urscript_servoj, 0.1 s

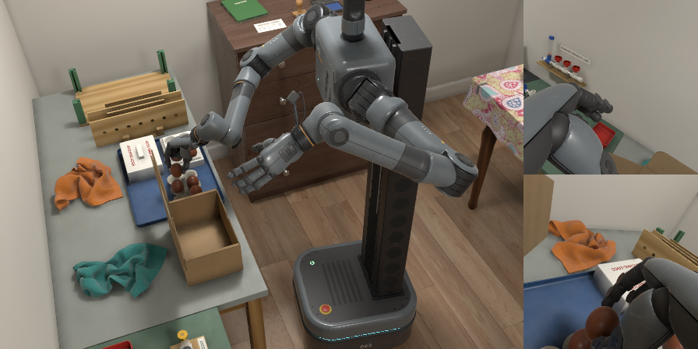R joints 44 30 -68 96 6 -90 120, 613 -52 120, 27 13 -95, 73 -68 11, 21, tips 16 18 124, 25 68 125, 6 44 66, -13 41 58. L joints -48 63 76 132 -99 60 -96, 418 396 486, 68 -45 -57, -56 -83 -1, 96, tips 17 13 122, 29 -106 123, 6 -107 125, -18 -107 121. Torso joints 764. Base. Camera 496 1480 1456, -8 -73 -68, -98 16 -6
servoj([0.7699, 0.5263, -1.1803, 1.6732, 0.1032, -1.5633, 2.0873]) # right
rq_move(198) # right
set_thumb([0.016, 0.018, 0.124]) # right
set_index([0.025, 0.068, 0.125]) # right
set_middle([0.006, 0.044, 0.066]) # right
set_ring([-0.013, 0.041, 0.058]) # right
servoj([-0.8344, 1.1066, 1.3260, 2.2958, -1.7237, 1.0453, -1.6685]) # left
rq_move(0) # left
set_thumb([0.017, 0.013, 0.122]) # left
set_index([0.029, -0.106, 0.123]) # left
set_middle([0.006, -0.107, 0.125]) # left
set_ring([-0.018, -0.107, 0.121]) # left
set_torso([0.764])
set_base([0.000, 0.000, 0.0000])

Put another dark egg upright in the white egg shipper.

servoj([0.7178, 0.6674, -1.1431, 1.7645, 0.1156, -1.4957, 2.0492]) # right
rq_move(238) # right
set_thumb([0.018, 0.030, 0.122]) # right
set_index([0.025, 0.058, 0.122]) # right
set_middle([0.006, 0.044, 0.065]) # right
set_ring([-0.013, 0.041, 0.057]) # right
servoj([-0.8348, 1.1045, 1.3257, 2.2958, -1.7236, 1.0448, -1.6704]) # left
